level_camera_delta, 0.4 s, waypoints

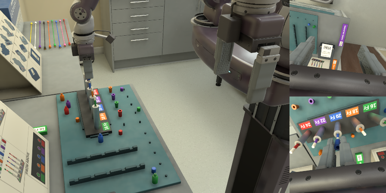R -194 469 886, 1 100 0, 22 0 -98, 14. L 165 237 430, 0 100 -1, 30 -1 -95, 94. Base. Camera 644, 1 54 84, 100 -1 0

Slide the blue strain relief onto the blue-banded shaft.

R501504500500500500486 L501500500500500500500 B500500500
